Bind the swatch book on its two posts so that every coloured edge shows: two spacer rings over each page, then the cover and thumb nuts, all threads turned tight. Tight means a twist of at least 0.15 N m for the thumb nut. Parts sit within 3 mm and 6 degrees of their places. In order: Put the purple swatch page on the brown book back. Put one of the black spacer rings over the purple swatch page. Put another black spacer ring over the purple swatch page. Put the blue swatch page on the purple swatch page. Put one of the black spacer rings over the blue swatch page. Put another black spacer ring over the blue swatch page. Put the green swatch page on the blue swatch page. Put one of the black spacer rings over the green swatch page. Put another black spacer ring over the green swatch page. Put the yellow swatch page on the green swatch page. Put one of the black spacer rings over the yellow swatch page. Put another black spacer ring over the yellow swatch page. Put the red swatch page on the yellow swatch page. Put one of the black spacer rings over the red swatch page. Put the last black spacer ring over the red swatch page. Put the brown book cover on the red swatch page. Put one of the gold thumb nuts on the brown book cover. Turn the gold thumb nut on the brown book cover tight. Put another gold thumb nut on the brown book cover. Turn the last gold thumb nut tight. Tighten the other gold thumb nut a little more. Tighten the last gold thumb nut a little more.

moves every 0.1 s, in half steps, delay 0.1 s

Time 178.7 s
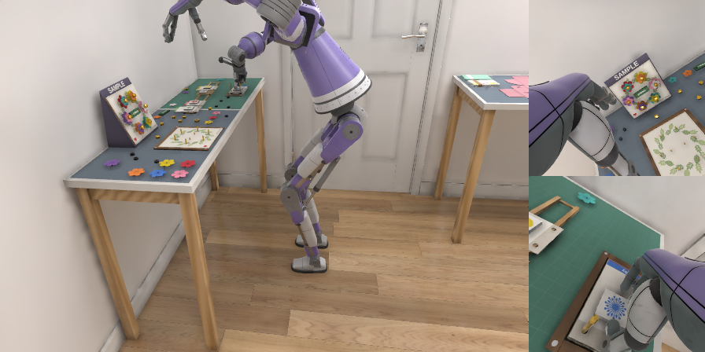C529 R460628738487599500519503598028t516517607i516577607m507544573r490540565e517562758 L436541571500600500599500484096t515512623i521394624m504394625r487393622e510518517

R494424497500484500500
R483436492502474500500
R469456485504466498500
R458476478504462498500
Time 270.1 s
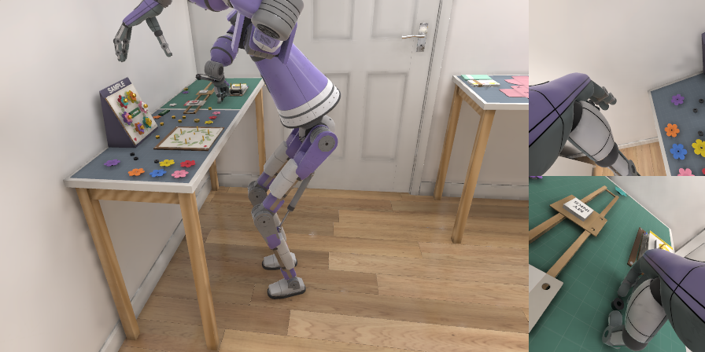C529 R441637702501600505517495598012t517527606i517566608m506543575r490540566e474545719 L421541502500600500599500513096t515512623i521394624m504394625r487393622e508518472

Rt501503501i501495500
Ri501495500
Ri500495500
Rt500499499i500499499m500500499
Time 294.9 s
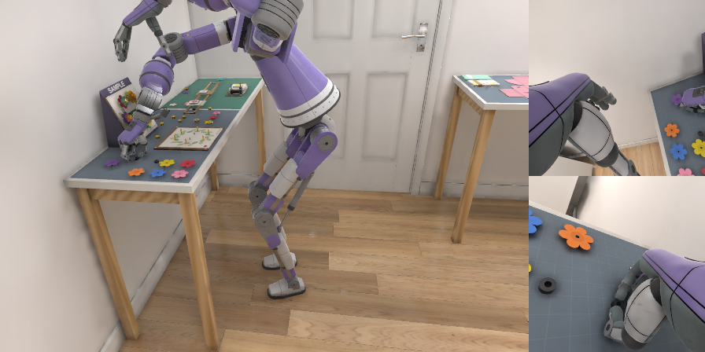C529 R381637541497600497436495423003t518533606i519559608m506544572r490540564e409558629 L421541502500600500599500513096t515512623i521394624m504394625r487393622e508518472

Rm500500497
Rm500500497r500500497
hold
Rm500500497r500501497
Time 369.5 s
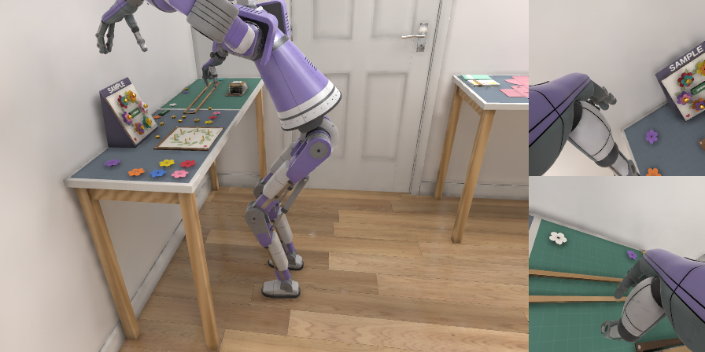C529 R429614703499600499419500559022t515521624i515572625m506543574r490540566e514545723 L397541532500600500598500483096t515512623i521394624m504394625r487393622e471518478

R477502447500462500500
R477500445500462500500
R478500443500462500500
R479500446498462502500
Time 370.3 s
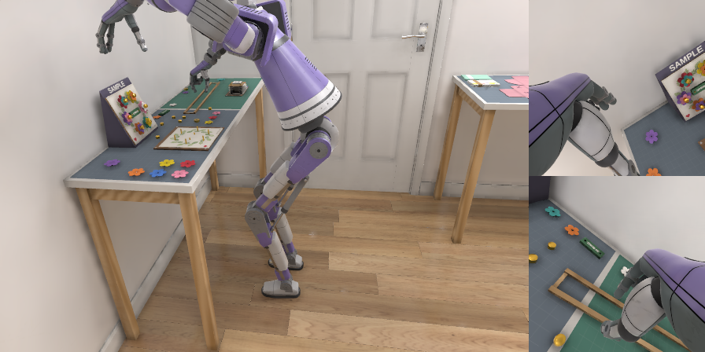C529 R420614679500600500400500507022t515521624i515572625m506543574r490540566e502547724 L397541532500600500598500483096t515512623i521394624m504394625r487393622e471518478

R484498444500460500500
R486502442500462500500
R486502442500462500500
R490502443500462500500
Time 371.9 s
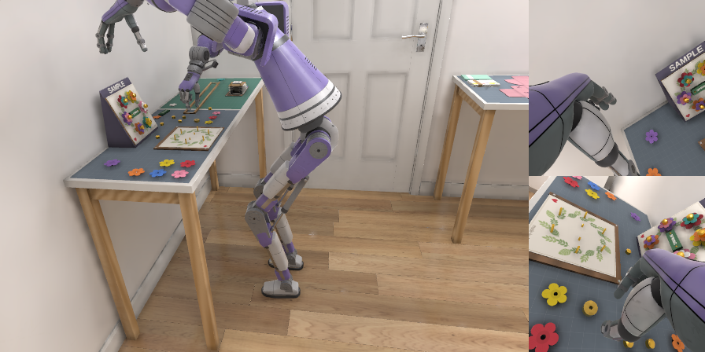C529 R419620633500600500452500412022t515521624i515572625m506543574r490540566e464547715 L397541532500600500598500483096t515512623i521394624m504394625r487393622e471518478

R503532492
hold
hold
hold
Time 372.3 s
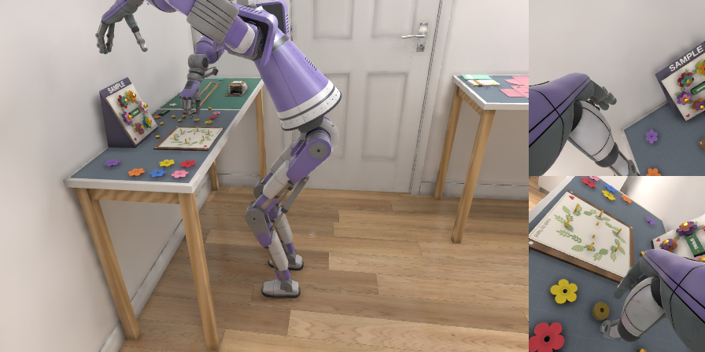C529 R420626630500600500458500409022t515521624i515572625m506543574r490540566e461550713 L397541532500600500598500483096t515512623i521394624m504394625r487393622e471518478

R506510497
R513522493
R511528495500498500500
R504526498
R502518500
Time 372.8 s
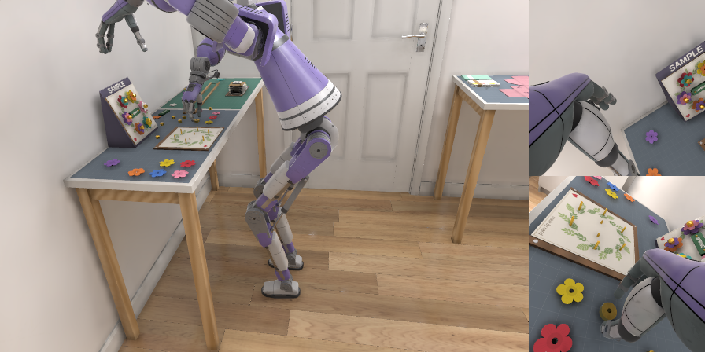C529 R421629629500600500458500409022t515521624i515572625m506543574r490540566e460552712 L397541532500600500598500483096t515512623i521394624m504394625r487393622e471518478

hold
hold
hold
Rt500505500i500495500
hold
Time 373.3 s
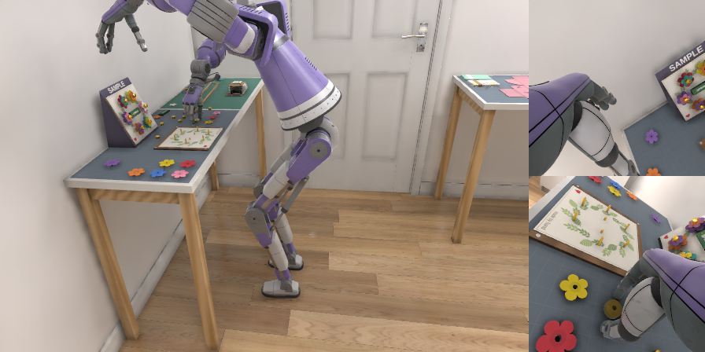C529 R421632629500600500459500409022t515521624i515572625m506543574r490540566e460553712 L397541532500600500598500483096t515512623i521394624m504394625r487393622e471518478

Ri500495500
Rt500504500i500495500
Rt500504500i500495500
Ri500495500
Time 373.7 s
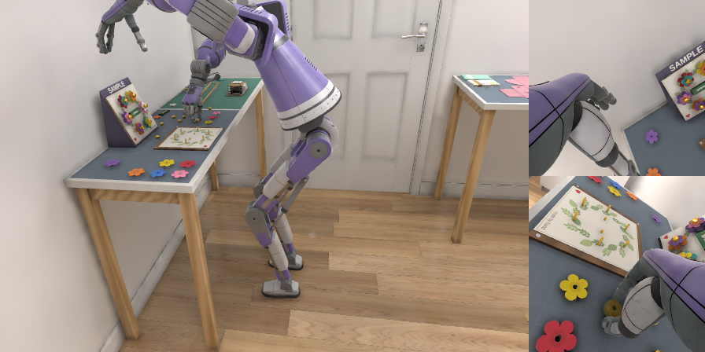C529 R421632629500600500459500409014t516526624i516567626m506543574r490540566e460553712 L397541532500600500598500483096t515512623i521394624m504394625r487393622e471518478

Rt499504500i500494500
Rt500503499i500496499r500500499
Rt501508498i501493497m500500498r500500498
Rt502512497i502489496m500500497r500500497
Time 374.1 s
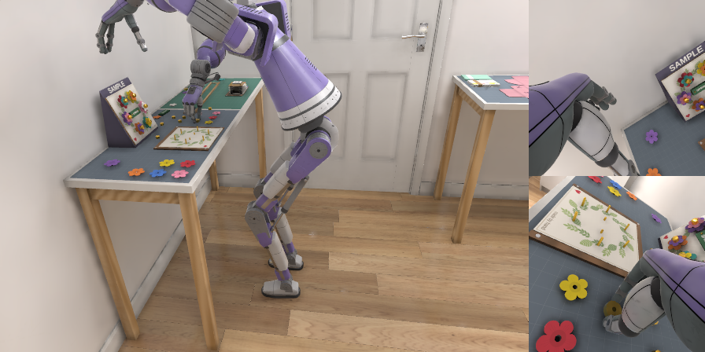C529 R421632629500600500459500409010t515528625i515563626m506543574r490540566e460553712 L397541532500600500598500483096t515512623i521394624m504394625r487393622e471518478

Rt501512497m500500497r500500497
Rt501512497m500500497r500500497
Rm500500497r500500497
Rm500500497r500500497
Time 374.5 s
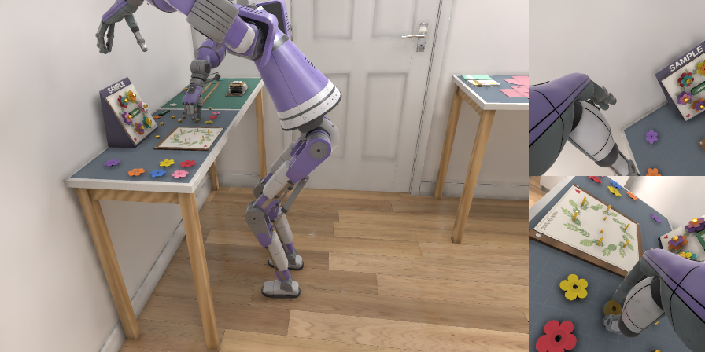C529 R421632629500600500459500409009t515529624i516562625m507544570r490541562e460553712 L397541532500600500598500483096t515512623i521394624m504394625r487393622e471518478

hold
Rm500500497r500501497
hold
R500498500
R498496500m500500497r500501498e496492500
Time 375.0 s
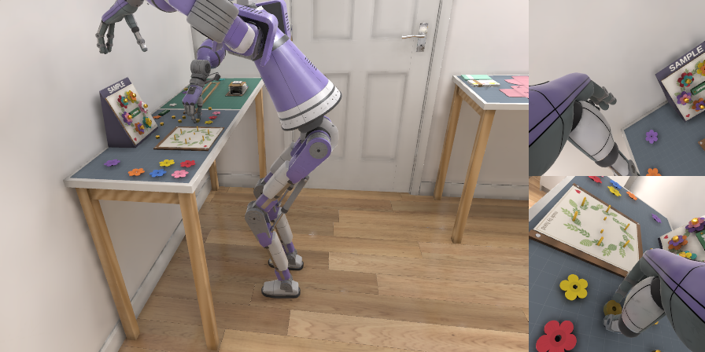C529 R421632629500600500459500409009t515529624i516562625m507544567r490541558e460553712 L397541532500600500598500483096t515512623i521394624m504394625r487393622e471518478

R498492500e498488502
R500488500
R500484500m500501498r500501499
R500480500
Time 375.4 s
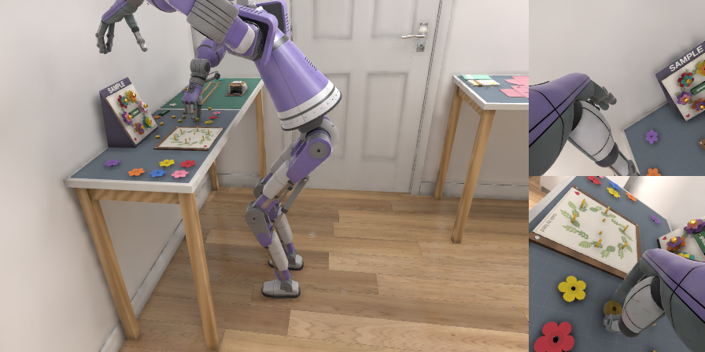C529 R421630629500600500459500409009t515529624i516562625m507544564r490542556e460552712 L397541532500600500598500483096t515512623i521394624m504394625r487393622e471518478

R503464508500502500500
R510442523
R519434546500502500500
R529446571500504500500
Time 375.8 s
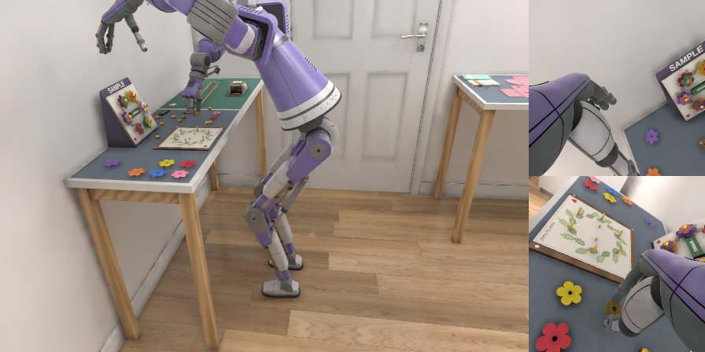C529 R422623631500600500458500409009t515529624i516562625m507545562r490543556e464548714 L397541532500600500598500483096t515512623i521394624m504394625r487393622e471518478

R535466588
R540480597500504498500
R540490597
R539494594500504500500
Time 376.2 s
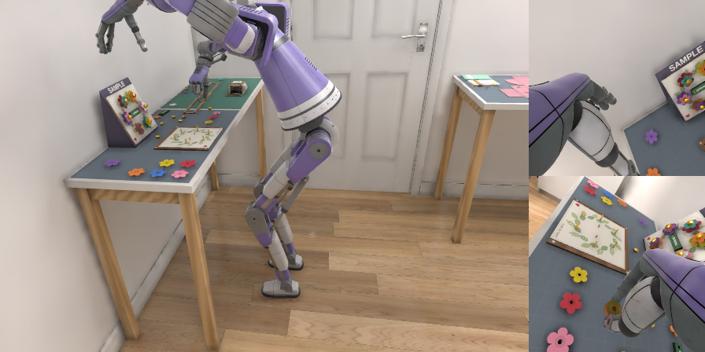C529 R429614648500600500456500410009t515529624i516562625m507545562r490543556e486544722 L397541532500600500598500483096t515512623i521394624m504394625r487393622e471518478

R540494599
R540494597500502498500
R540494601500504498500
R538494598e584514483
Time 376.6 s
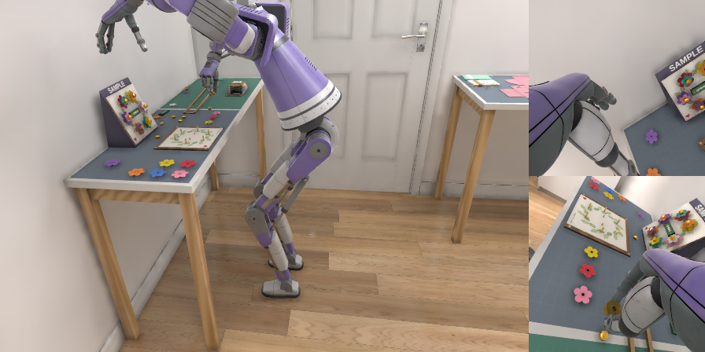C529 R437613668500600499454499411009t515529624i516562625m507545562r490543556e509546723 L397541532500600500598500483096t515512623i521394624m504394625r487393622e471518477

R540494599502504500500e574516479
R540494599e565516478
R538494596502504498500e552510481
R538496596
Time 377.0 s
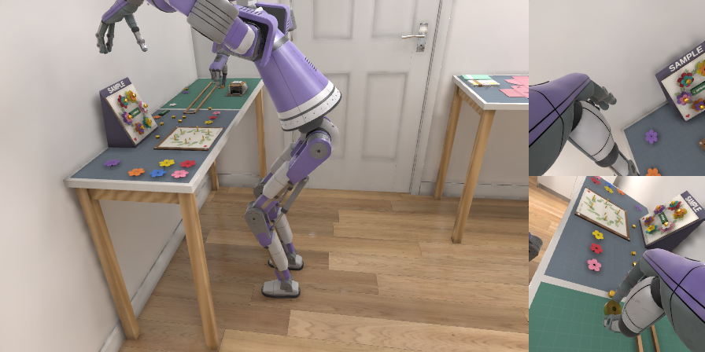C529 R446611689499600499451499413009t515529624i516562625m507545562r490543556e526549719 L397541532500600500598500483096t515512623i521394624m504394625r487393622e471518478

R538496596500502498500t502512497
R538496596500504498500
R538498596502504498500e513506493
R538500596e509510495
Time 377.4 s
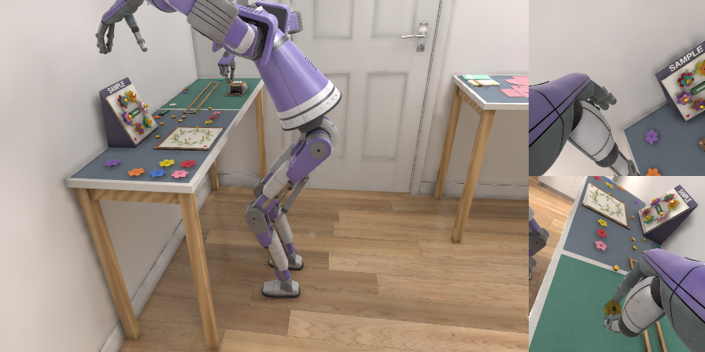C529 R454610709500600499449499414009t516529624i516562625m507545562r490543556e533550716 L397541532500600500598500483096t515512623i521394624m504394625r487393622e471518478

R532506582502502500500e500502500
R524516561e494496503
R514518538e496500502
R506510517
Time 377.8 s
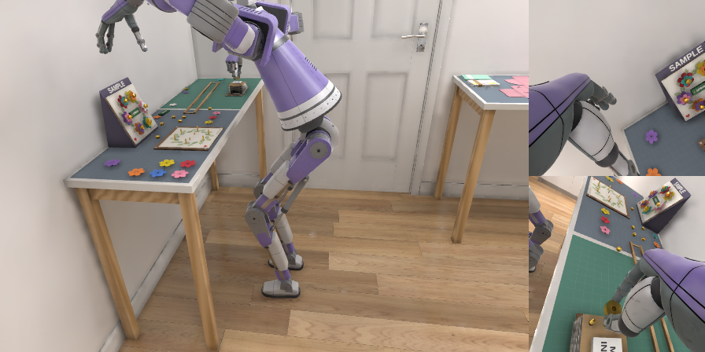C529 R461611726500600499448499415009t516529624i516563625m507545562r490543556e534550716 L397541532500600500598500483096t515512623i521394624m504394625r487393622e471518478

hold
hold
hold
R502502498
R504504496
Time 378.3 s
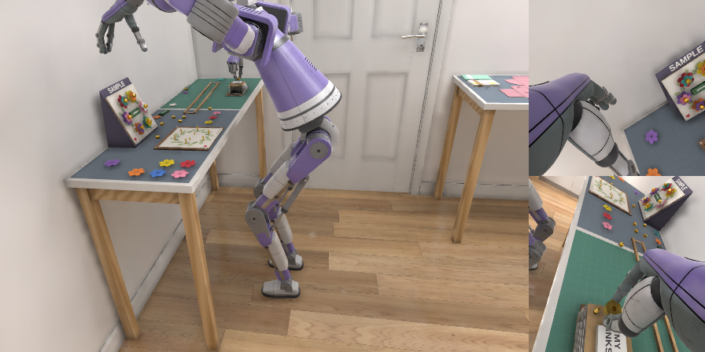C529 R462613728500600500448500415009t516529624i516563625m507545562r490543556e533551716 L397541532500600500598500483096t515512623i521394624m504394625r487393622e471518478

R509506495
R510506497
R510506497
R509506495
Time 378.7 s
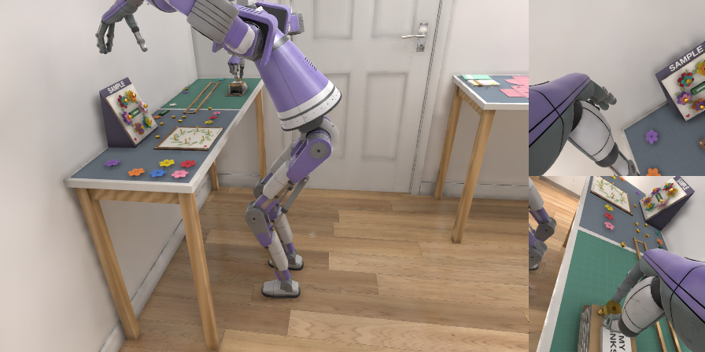C529 R463614728500600500448500415009t516529624i516563625m507545562r490543556e534551716 L397541532500600500598500483096t515512623i521394624m504394625r487393622e471518478

R507506495
R504506496
R500504498
R498504500
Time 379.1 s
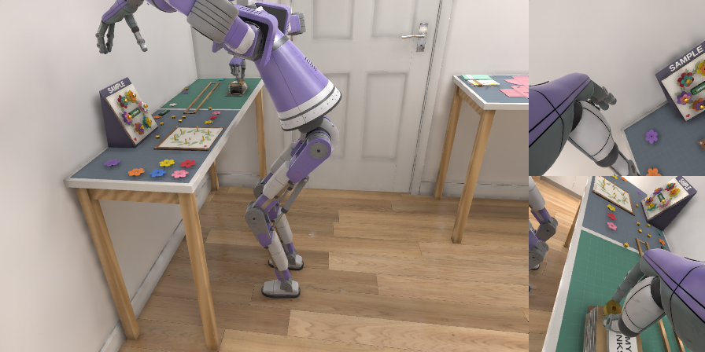C529 R465615727500600500448500415009t516529624i516563625m507545562r490543556e536551715 L397541532500600500598500483096t515512623i521394624m504394625r487393622e471518478

R496504500
R496504500
R498504498
R498506500
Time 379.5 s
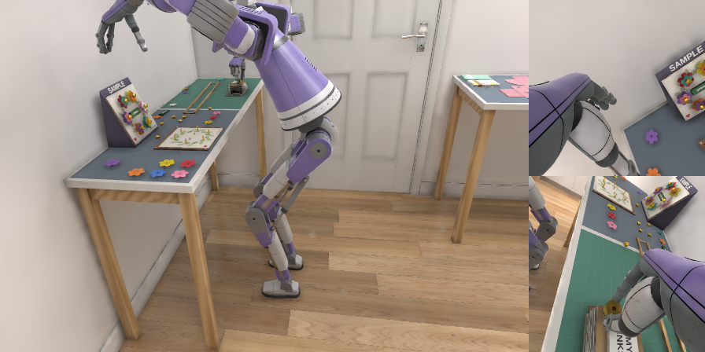C529 R464616727500600500448500415009t516529624i516563625m507545562r490543556e535551715 L397541532500600500598500483096t515512623i521394624m504394625r487393622e471518478

R500506500
R500498500
hold
hold
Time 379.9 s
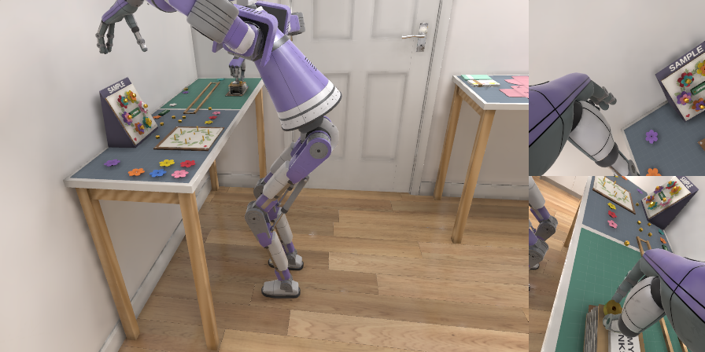C529 R464617727500600500448500415009t516529624i516563625m507545562r490543556e535551715 L397541532500600500598500483096t515512623i521394624m504394625r487393622e471518478

hold
hold
hold
R500494500
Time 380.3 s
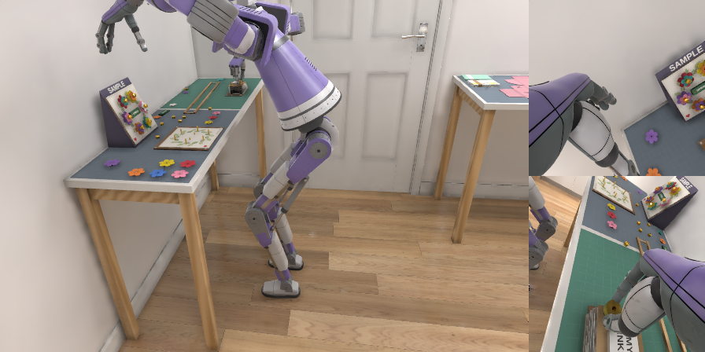C529 R464616727500600500448500415009t516529624i516563625m507545562r490543556e535551715 L397541532500600500598500483096t515512623i521394624m504394625r487393622e471518478

R500488500
R496486502
R493488505
R489490509
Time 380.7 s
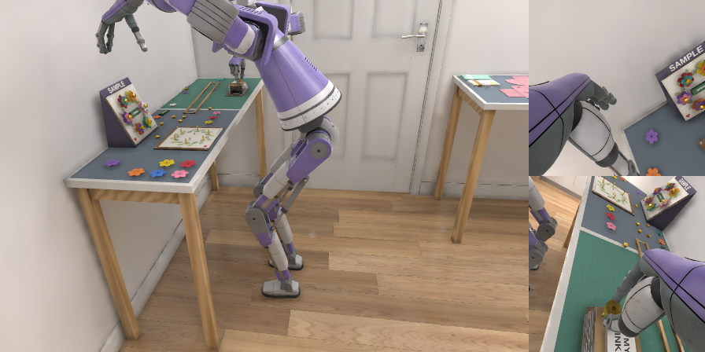C529 R464615727500600500448500415009t516529624i516563625m507545562r490543556e535551715 L397541532500600500598500483096t515512623i521394624m504394625r487393622e471518478

R487494509
R491496505
hold
hold
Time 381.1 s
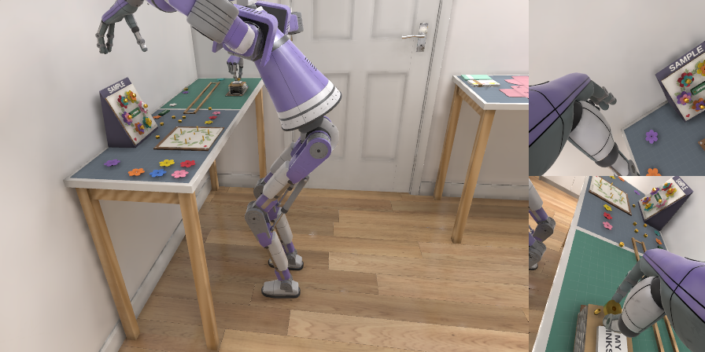C529 R462613728500600500448500415009t516529624i516563625m507545562r490543556e533550716 L397541532500600500598500483096t515512623i521394624m504394625r487393622e471518478

hold
R502502500
R506504499
R508506497
R509506495
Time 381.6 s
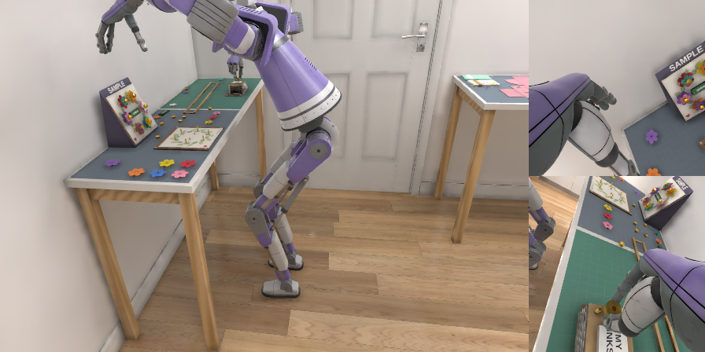C529 R462613728500600500448500415009t516529624i516563625m507545562r490543556e533550716 L397541532500600500598500483096t515512623i521394624m504394625r487393622e471518478

R509506495
R511508495
R508506497
R504506496
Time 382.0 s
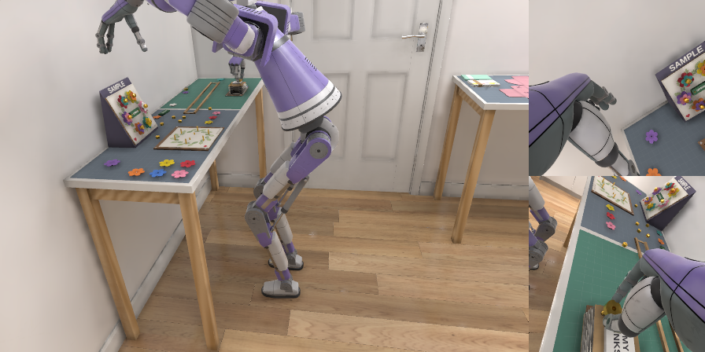C529 R464615727500600500448500415009t516529624i516563625m507545562r490543556e535551715 L397541532500600500598500483096t515512623i521394624m504394625r487393622e471518478

R500504498
R496504500
R496504500
R496504500
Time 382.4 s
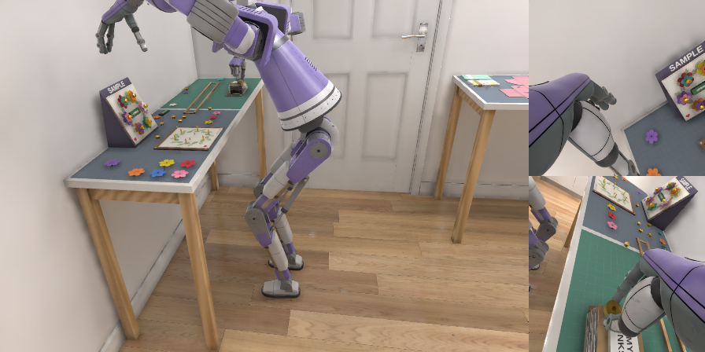C529 R465616727500600500448500415009t516529624i516563625m507545562r490543556e535551715 L397541532500600500598500483096t515512623i521394624m504394625r487393622e471518478

R498504498
R498506498
R500508500
R500510500
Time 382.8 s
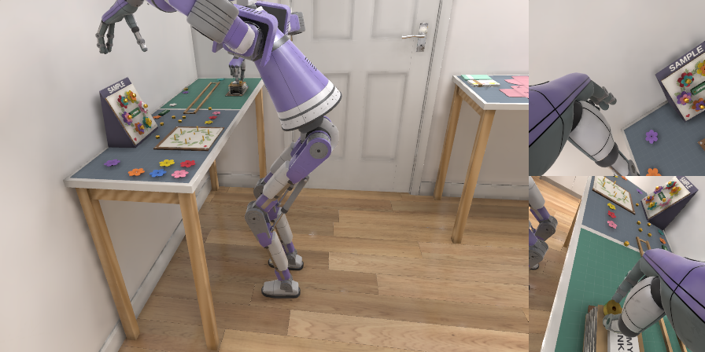C529 R464617727500600500448500415009t516529624i516562625m507545562r490543556e535551715 L397541532500600500598500483096t515512623i521394624m504394625r487393622e471518478

R502510500
R502508500
R500500500
hold
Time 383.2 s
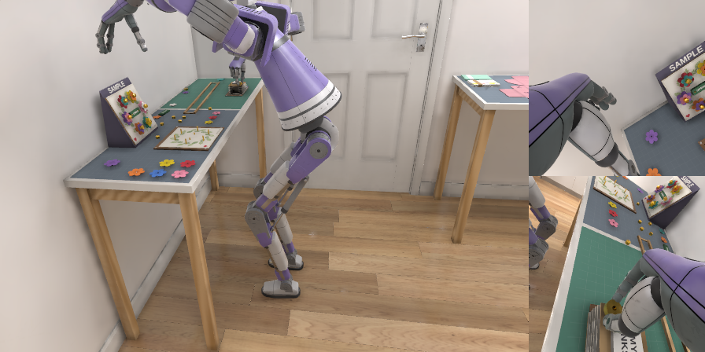C529 R464618727500600500448500415009t516529624i516563625m507545562r490543556e535551716 L397541532500600500598500483096t515512623i521394624m504394625r487393622e471518478

hold
hold
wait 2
R500500500500508500500
R500500502500540500500
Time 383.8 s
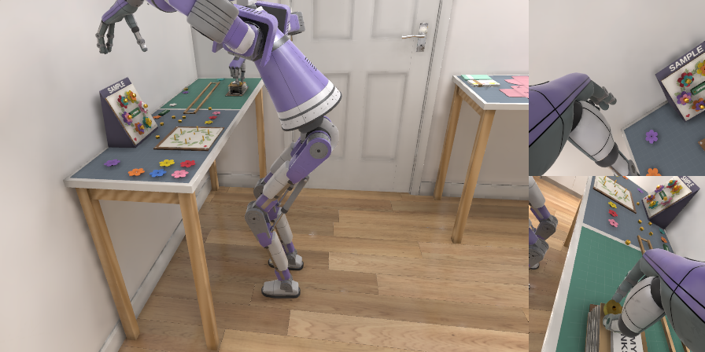C529 R464618727500600500448500415009t516529624i516563625m507545562r490543556e535551716 L397541532500600500598500483096t515512623i521394624m504394625r487393622e471518478

R500500502500576500500
R502500500500596500500e571496455
R502500500500600500500
R502502500500592502500
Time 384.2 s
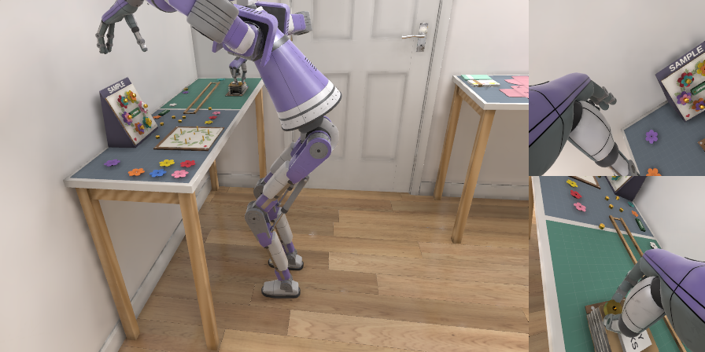C529 R464618727501600500416501446009t515529624i516563625m507545562r490543556e544550710 L397541532500600500598500483096t515512623i521394624m504394625r487393622e471518478

R502502502500586502500e537460472
R502500500500578500500e518456484
R500500498500570500500e516478486
R500502498500568502500e520510482
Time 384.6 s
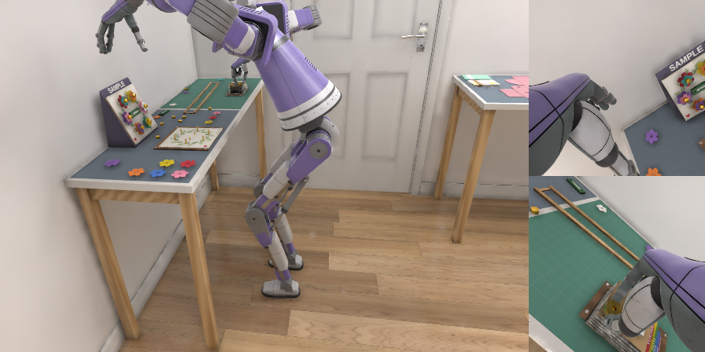C529 R464618727501600500400501505009t515530624i516563625m507545562r490543556e552543704 L397541532500600500598500483096t515512623i521394624m504394625r487393622e471518478

R500502500500572502500t504512497
R500502500500580500500e514570483
R500500502500576500500
R500500502500544500500
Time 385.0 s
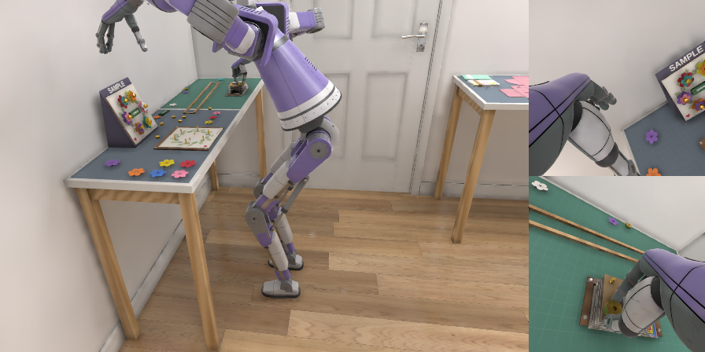C529 R464618727500600500417500555009t515530624i516563625m507545562r490543556e556550701 L397541532500600500598500483096t515512623i521394624m504394625r487393622e471518478

hold
hold
Rt502510497i501492498
Rt501504499i500496499
Rt500499500i500501500
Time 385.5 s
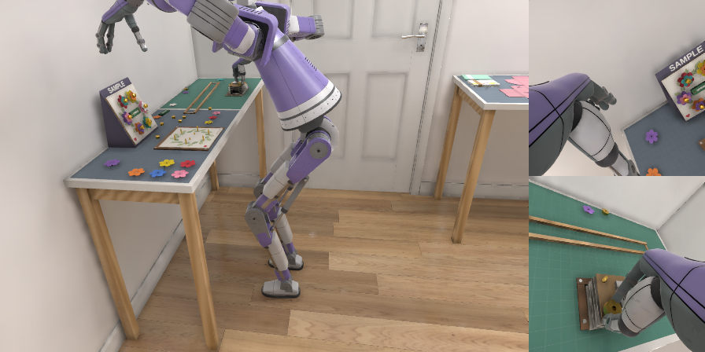C529 R464618727500600500429500570010t516529624i516563625m507545562r490543556e555554700 L397541532500600500598500483096t515512623i521394624m504394625r487393622e471518478

R500500502500502500500t500499500
Rt500498500i500502500
Rt500498500i500502500
Rt500498500i500503500
Rt500498500i500502500
Rt500499500i500502500m500499504r500498504
Rm500499506r500499505
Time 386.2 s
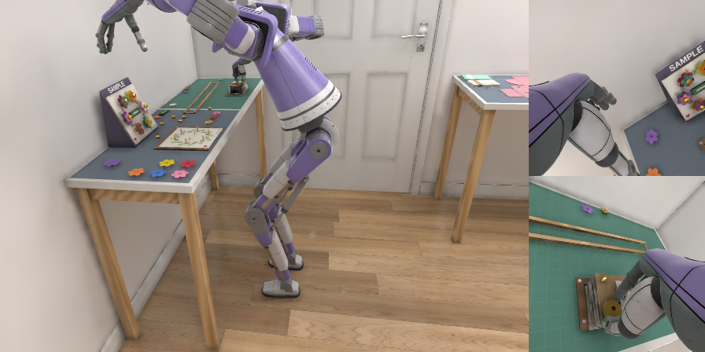C529 R464618727500600500429500571015t516526624i516567625m507545562r490543556e555554700 L397541532500600500598500483096t515512623i521394624m504394625r487393622e471518478

R500498500t499500500m500500506r500499506
R500488500m500500506r500499506
R500474498i499500500m499500506
R500476498m500499504r500499503
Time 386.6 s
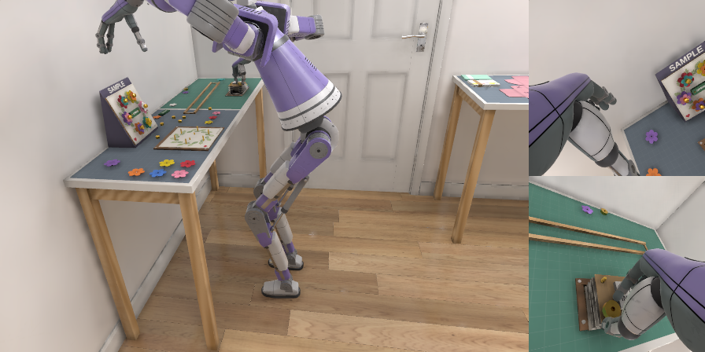C529 R464617727500600500429500571016t515525624i516568625m507544569r490541562e555554700 L397541532500600500598500483096t515512623i521394624m504394625r487393622e471518478

Rm500500502
Rm500500501r500500501
Rr500500501
R500500500500496500500t500502500i500498500
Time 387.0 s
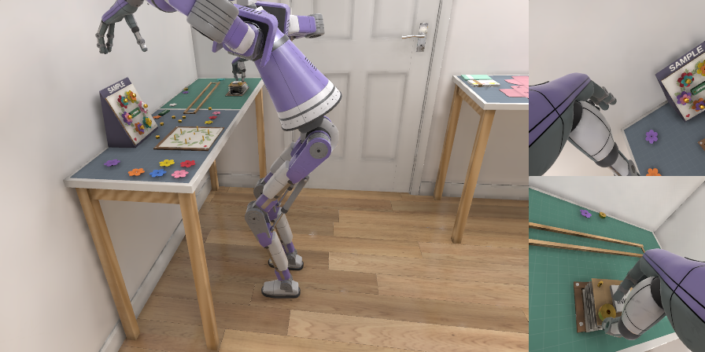C529 R464614727500600500429500571015t515525624i515568626m506543573r490540565e556553700 L397541532500600500598500483096t515512623i521394624m504394625r487393622e471518478

R500500500500470500500t500505500i501494500e507486495
R500502500500438500500
R502500500500422500500t500504500i501494500e497436508
R500500500500428500500t500504500i500496500m500500501e480426520
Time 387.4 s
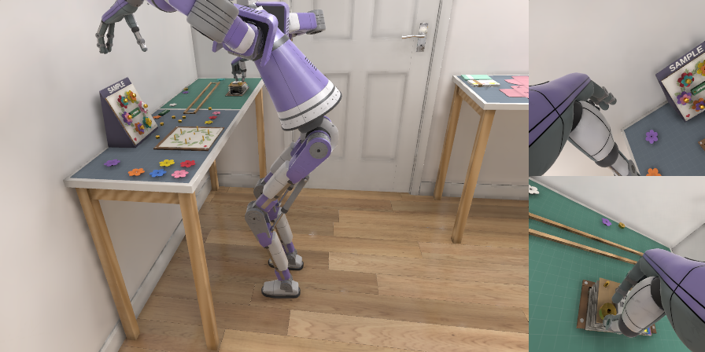C529 R464615727500600499412501547009t515529624i516563626m506543574r490540566e556548700 L397541532500600500598500483096t515512623i521394624m504394625r487393622e471518478

R498498504500434502500t500501500i500498500
R498500504500432500500
R500500502500426500500t500501499i500498499
R498500498500416502500t500506498i500494498m500500499r500500499
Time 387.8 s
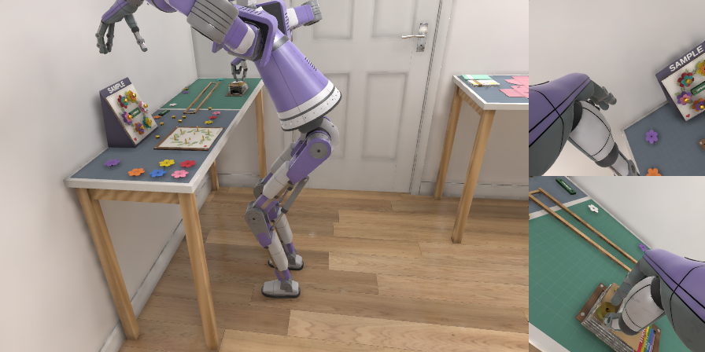C529 R464615727501600500400501506005t515531624i516560626m506543574r490540566e552539704 L397541532500600500598500483096t515512623i521394624m504394625r487393622e471518478

R498500496500406502500t499500500i499500500m500501500r499500500e463546530
R498500498500400500500t500502500i500497500m500500499r500500499
R498500498500398500500t501505499i501495498m500500497r500500497
R498500498500394498500t500500501i500502501m500500501r500500501
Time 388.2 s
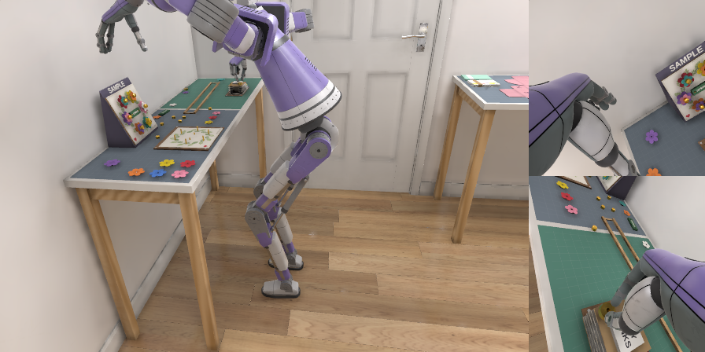C529 R464614727500600500423500437001t515534624i516557625m506544574r490540565e544547710 L397541532500600500598500483096t515512623i521394624m504394625r487393622e471518478

R500500498500394498500i499505501m500500501
R500500498500394498500r500500502
R502502498500394500500
R500502500502394500500
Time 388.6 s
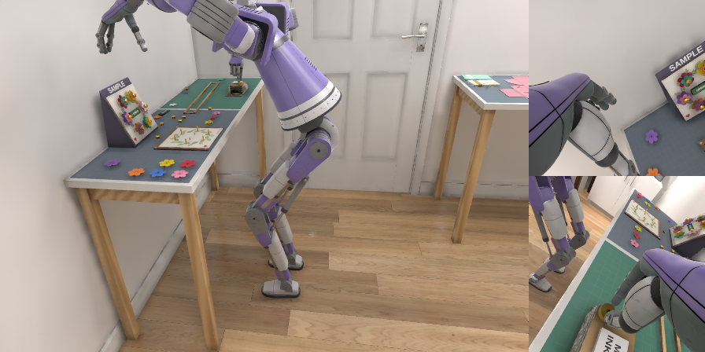C529 R464614727500600499488499401003t515534625i516560625m506544574r490540566e527547719 L397541532500600500598500483096t515512623i521394624m504394625r487393622e471518478

R502502500502396498500
R500500500502394498500
R500500500502396498500
R500502500500398498500
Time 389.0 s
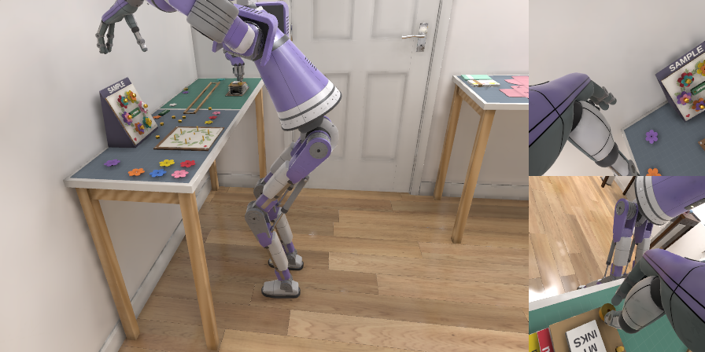C529 R464614727500600500559500419003t515533625i516560625m506544574r490540566e513545723 L397541532500600500598500483096t515512623i521394624m504394625r487393622e471518478

R502502500500428498500
R500500500500470500500
hold
hold
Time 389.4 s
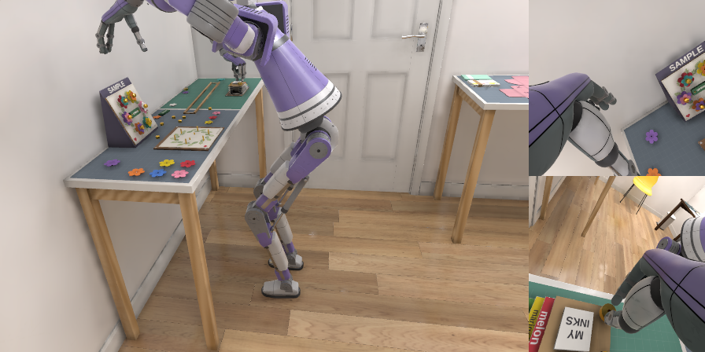C529 R464614727500600500587500450003t515533625i516560625m506544574r490540566e508545723 L397541532500600500598500483096t515512623i521394624m504394625r487393622e471518478

R500510498
R500518496
R500514498
hold
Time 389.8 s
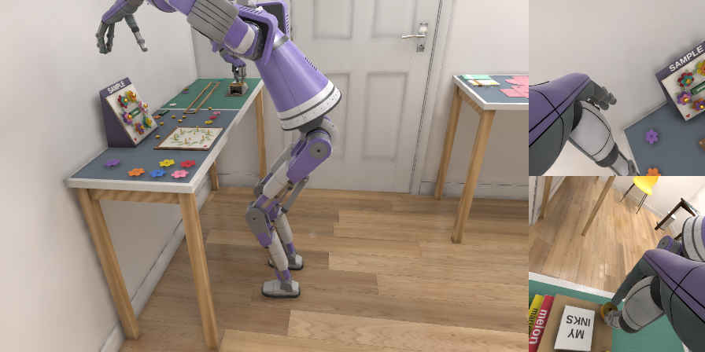C529 R464616726500600500586500450003t515534625i516560625m506544574r490540566e507546723 L397541532500600500598500483096t515512623i521394624m504394625r487393622e471518478

hold
hold
R500506500500508500500
R498506500500544500500
R498506500500584500500
